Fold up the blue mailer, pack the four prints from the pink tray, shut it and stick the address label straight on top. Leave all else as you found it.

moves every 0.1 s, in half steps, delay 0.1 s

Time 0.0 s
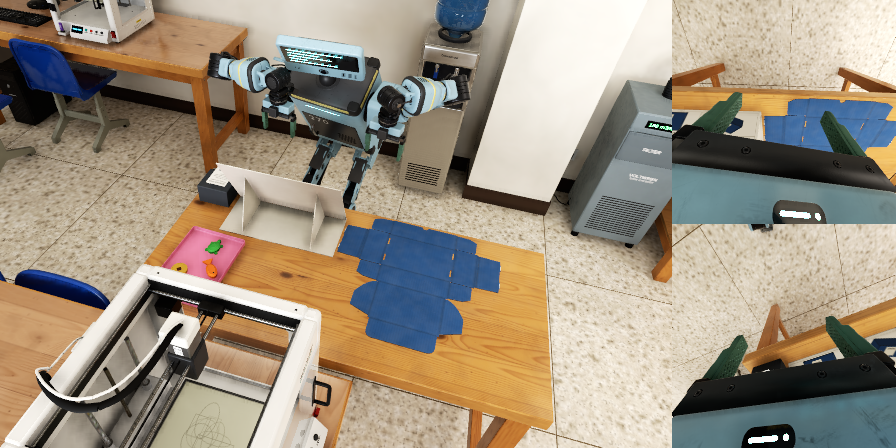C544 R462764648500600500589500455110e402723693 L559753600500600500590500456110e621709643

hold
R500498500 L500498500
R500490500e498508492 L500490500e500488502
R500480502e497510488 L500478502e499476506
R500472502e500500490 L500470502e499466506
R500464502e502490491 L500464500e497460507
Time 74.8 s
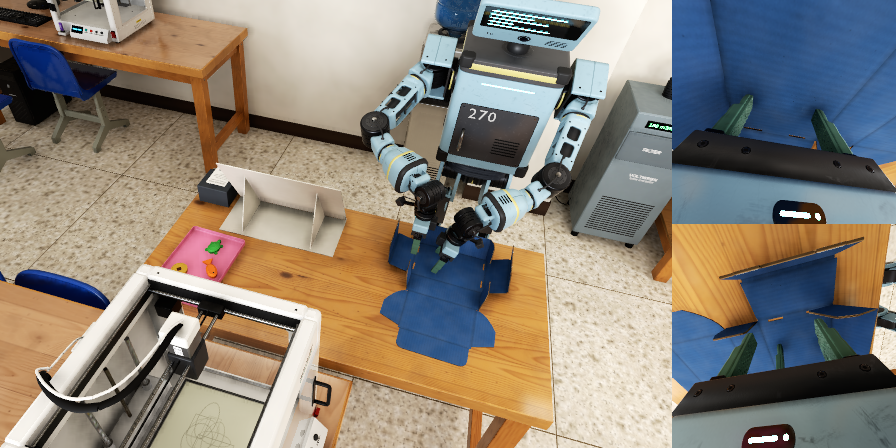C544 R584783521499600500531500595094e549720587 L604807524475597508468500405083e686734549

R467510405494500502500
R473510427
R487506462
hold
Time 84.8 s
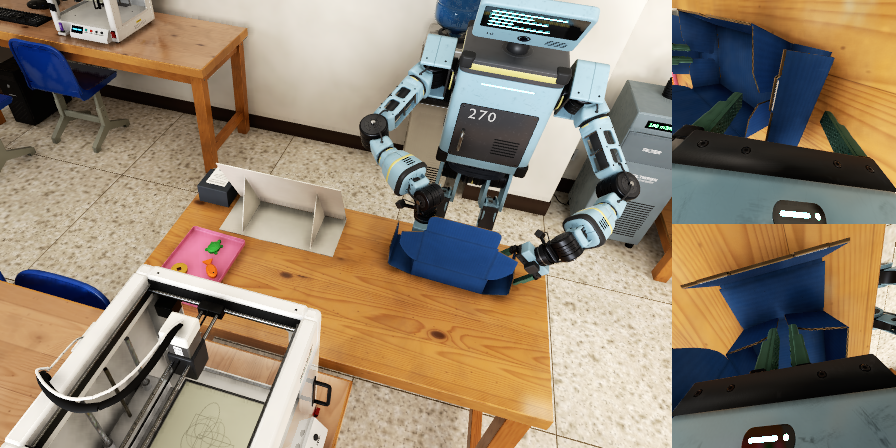C544 R587791529501600504532496595015e546725592 L654797506441578520574563475110e743738547

L469478509
L473464506501500502500
L471460506502500506500
L467462509504500507500
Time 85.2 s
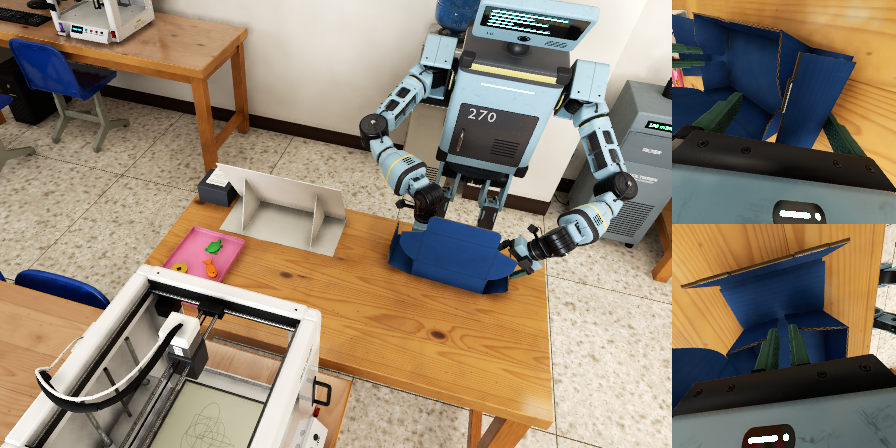C544 R587791529501600504532496595015e546725592 L647790509439577520573564475110e740738546

L463464510504500507500
L462468511503500510500
L457474510504500515500
L463484508506500515500
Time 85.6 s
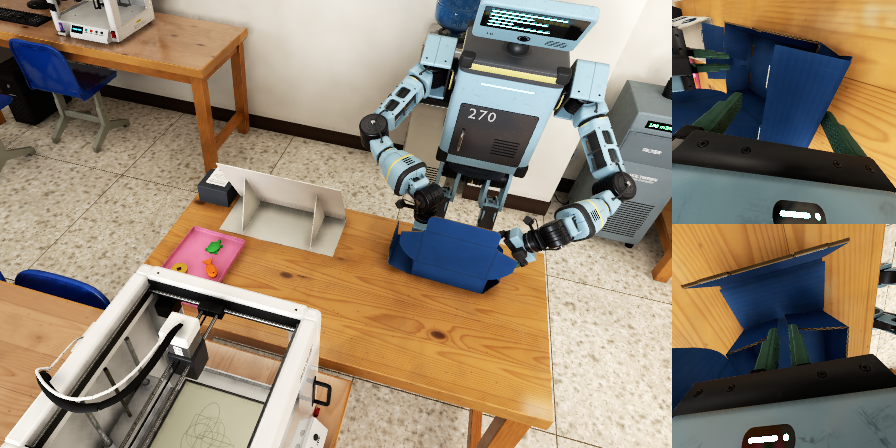C544 R587791529501600504532496595015e546725592 L640784511435573522569569477110e738737545

L480494504505500509500
L494504500501500504485
L503510497
L507514496500500500476
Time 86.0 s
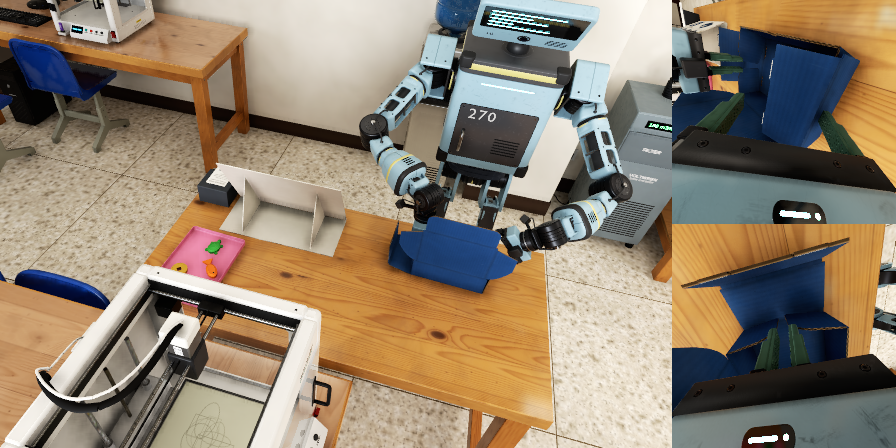C544 R587791529501600504532496595015e546725592 L637783512431569523565573478098e736739546

L509514493e506498500
L509514493500500500485
L510514493
L509516495500500500485
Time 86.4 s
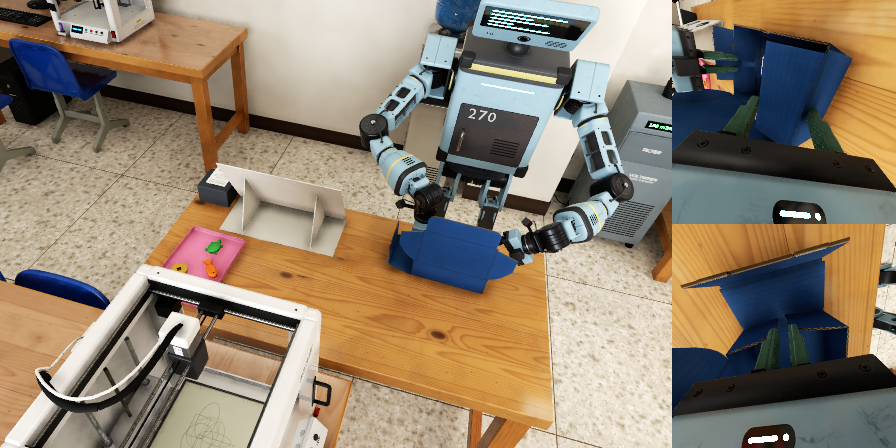C544 R587791529501600504532496595015e546725592 L639785511431569523565573478067e738739546

L509516495
L507512496
hold
hold
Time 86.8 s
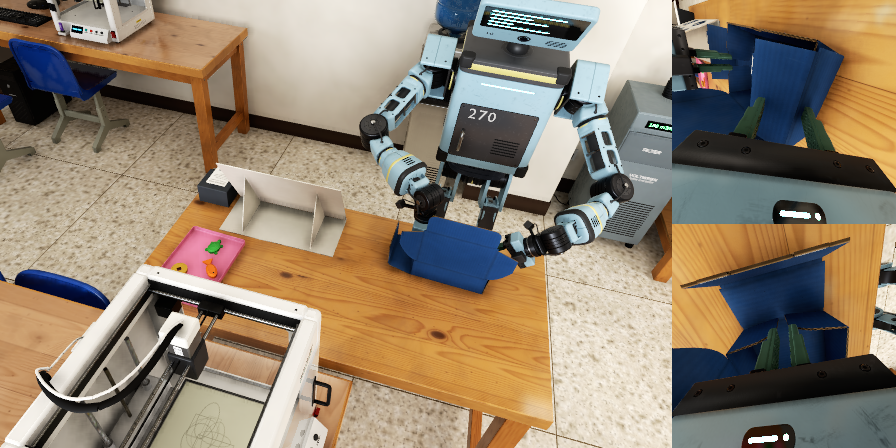C544 R587791529501600504532496595015e546725592 L641787511431569523565573478052e738740547

hold
L496506499498500486500
L494508500492500473497
L492506500489500468500
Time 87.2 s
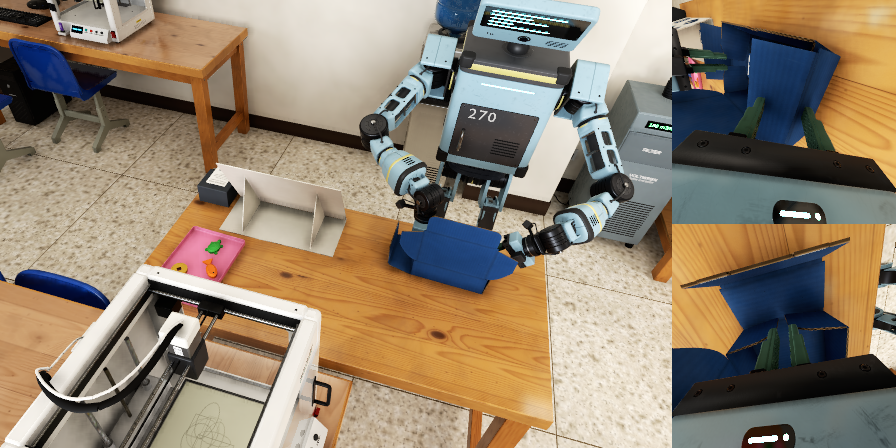C544 R587791529501600504532496595015e546725592 L641788511436574522570568477053e738739546

L494508500491500467500
L494510500491500467500
L494512500490500465500
L496514499490500465500
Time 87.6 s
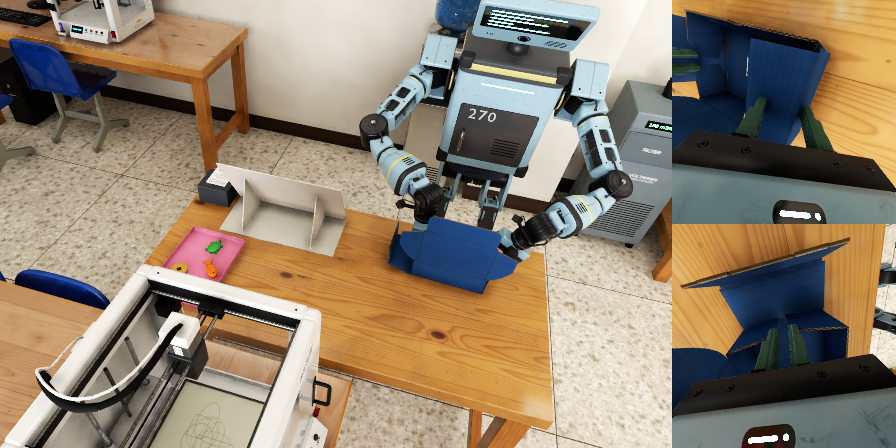C544 R587791529501600504532496595015e546725591 L640790511456588515584547472050e732734542

L496514499488500466500
L496516499489500468500e454476486
L496518499489500468503
L498520499487500468500
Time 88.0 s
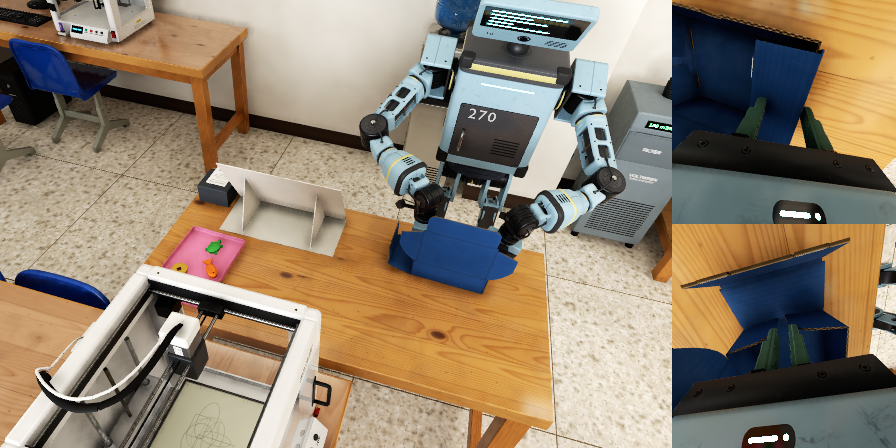C544 R587791529501600504532496595015e546725591 L639793511482598505593519469053e720728538

L498524499483500469500
L497532497478498481500
L499540496473498493483
L505544495472500504500
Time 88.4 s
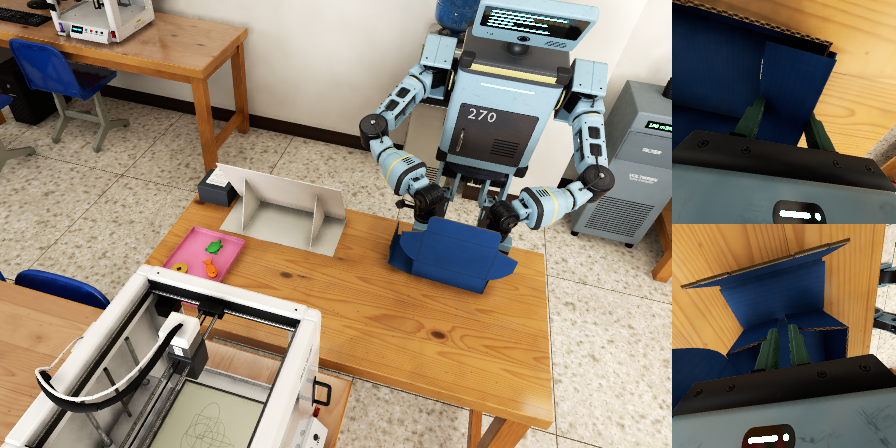C544 R587791529501600504532496595015e546725591 L639799511496599489595500469049e714728538

L510540493473500508465
L511536495479502508500
L512532497488502508490
L510524497495500504492
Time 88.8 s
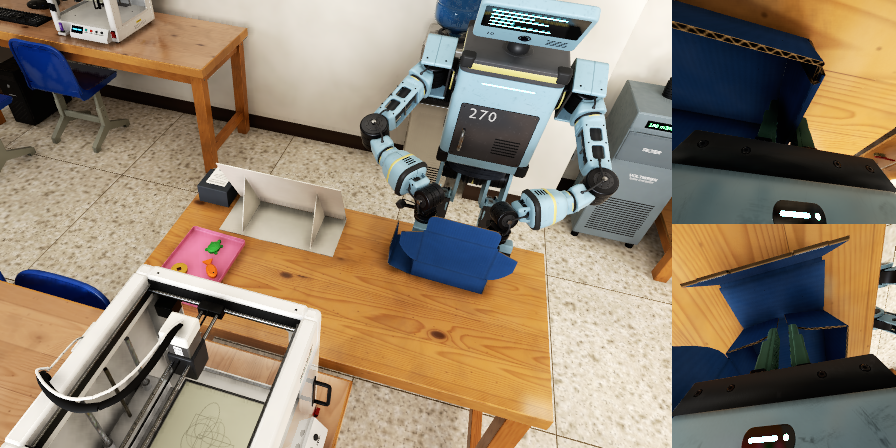C544 R587791529501600504532496595015e547725591 L642804510491596473595500468017e720731540

L512514492
L506506492500500500500
L504504493
hold
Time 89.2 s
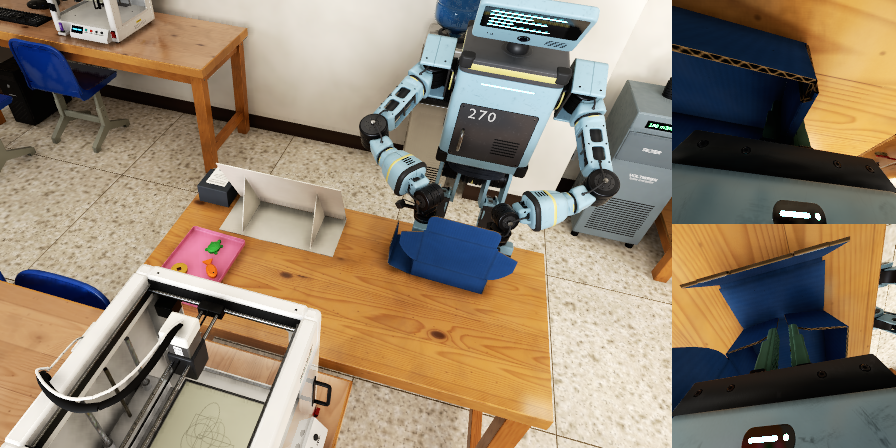C544 R587791529501600504532496595016e546725591 L643805509491596472595500468010e721732540

hold
hold
hold
L505500495487500506500
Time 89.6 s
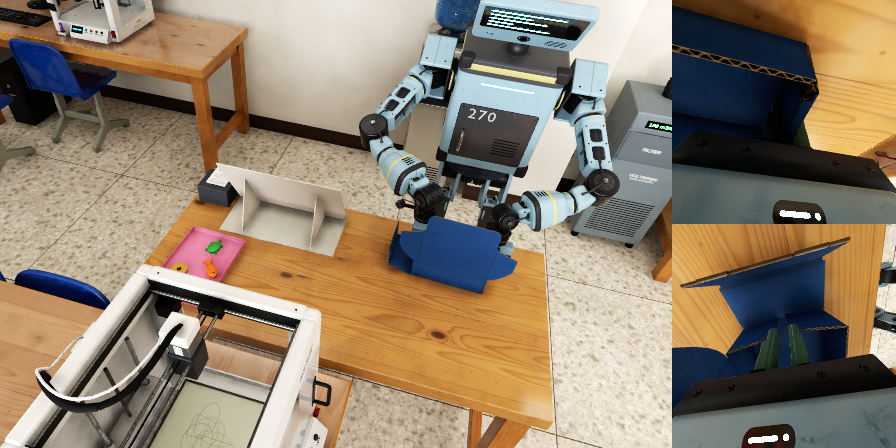C544 R587791529501600504532496595016e546725591 L643805509491596472595499468009e721732540

L504500493472500510500e526504503
L505502495464500512500
L503508495466500512500
L503518497479500508500
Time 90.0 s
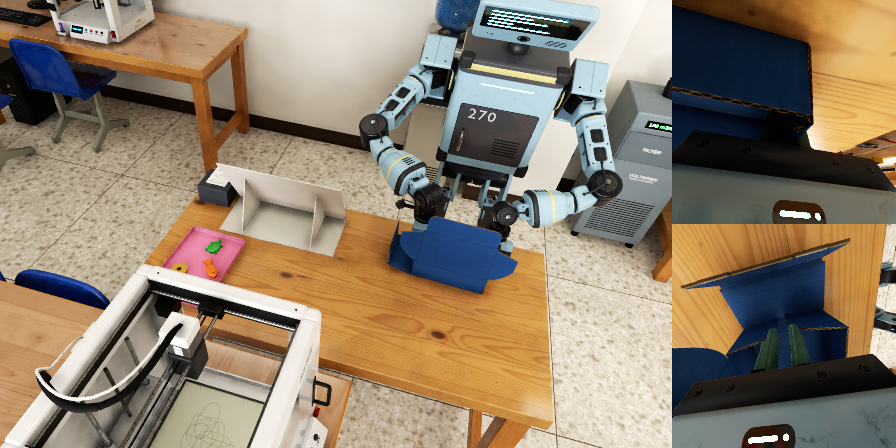C544 R587791529501600503532496595016e546725591 L643804508485586452595499469010e725734541

L504530501
L505534503
L505532503497502503504
hold
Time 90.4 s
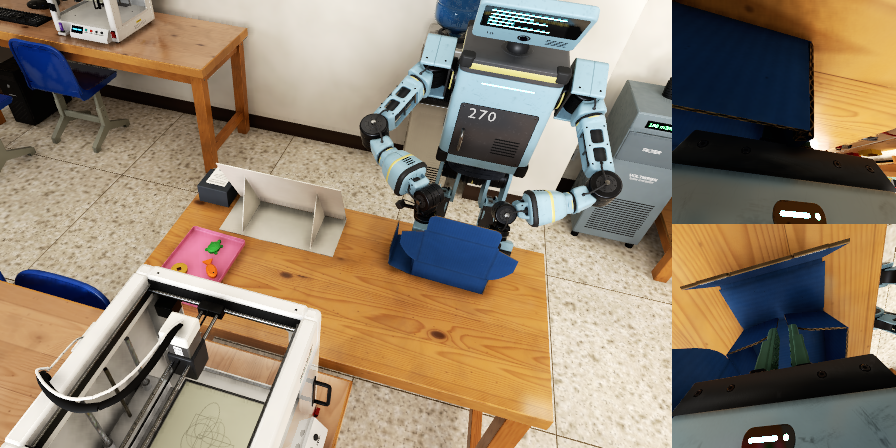C544 R587791529501600504532496595015e547725591 L643805508483585450595500469014e725735542

L505528503496500501487
hold
L506526500
L504526501492502502500
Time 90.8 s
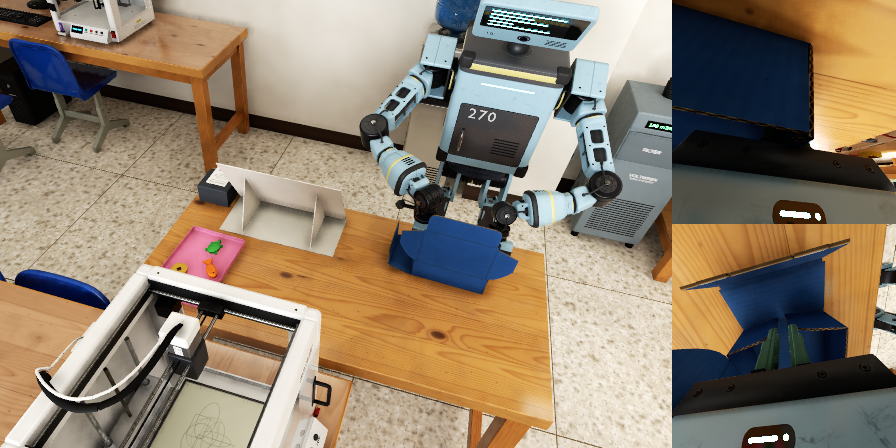C544 R587791529501600504532496595015e547725591 L643805508484586451595500469009e725735542

hold
hold
L504526501492502502510
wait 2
L506526500492500502492
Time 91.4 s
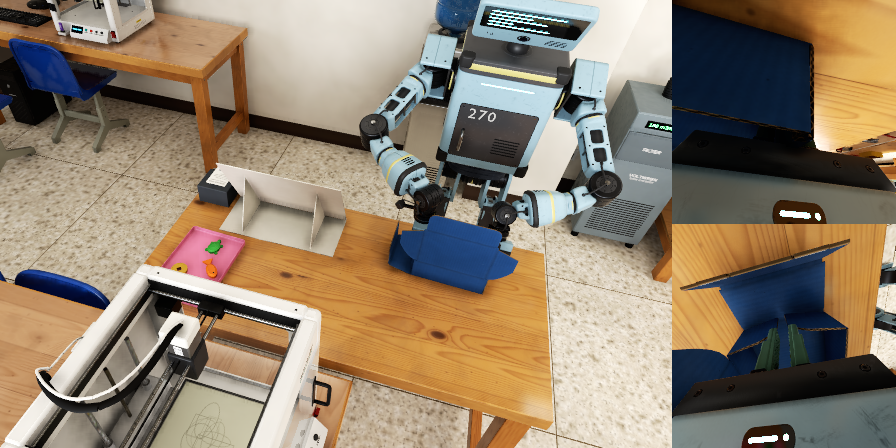C544 R587791529501600504532496595015e547725591 L642805508484586451595500468019e725735542

hold
hold
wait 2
L506524500494500500513
L504518501496500499500
